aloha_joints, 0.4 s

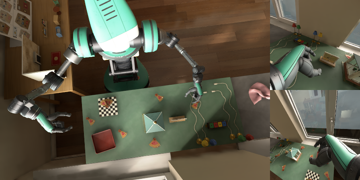R joints 78 46 -7 88 87 -100 43, 520 -273 1257, -4 74 -67, 100 6 1, 28, tips 15 17 124, 15 76 126, 6 43 74, -10 40 66, -21 39 59. L joints -13 36 43 115 65 -60 39, 458 467 916, 48 -56 -68, -76 -64 -1, 35, tips 15 -12 124, 15 -81 125, 6 -44 74, -10 -40 66, -21 -39 60. Torso joints 223. Base. Camera 543 55 2022, -18 2 -98, 12 99 0
[-0.233, 0.625, 0.752, 2.004, 1.136, -1.040, 0.678, 0.36, 0.015, -0.012, 0.124, 0.015, -0.081, 0.125, 0.006, -0.044, 0.074, -0.010, -0.040, 0.066, -0.021, -0.039, 0.060, 1.356, 0.806, -0.119, 1.529, 1.516, -1.751, 0.749, 0.29, 0.015, 0.017, 0.124, 0.015, 0.076, 0.126, 0.006, 0.043, 0.074, -0.010, 0.040, 0.066, -0.021, 0.039, 0.059, 0.223, 0.000, 0.000, 0.000]

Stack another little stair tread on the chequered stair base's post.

[-0.205, 0.592, 0.787, 1.734, 1.168, -0.921, 0.512, 0.36, 0.015, -0.013, 0.124, 0.015, -0.081, 0.125, 0.006, -0.044, 0.074, -0.010, -0.040, 0.065, -0.021, -0.039, 0.060, 1.356, 0.806, -0.119, 1.529, 1.516, -1.751, 0.749, 0.29, 0.015, 0.017, 0.124, 0.015, 0.076, 0.126, 0.006, 0.043, 0.074, -0.010, 0.040, 0.066, -0.021, 0.040, 0.060, 0.223, 0.000, 0.000, 0.000]
